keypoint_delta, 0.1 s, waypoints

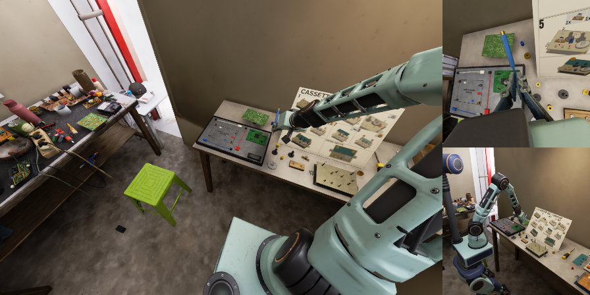R 275 538 522, -8 82 57, 98 18 -13, 3. Base. Camera 1462, 0 80 60, 100 0 0

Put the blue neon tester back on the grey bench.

R539496464506504496496504494 B500500500
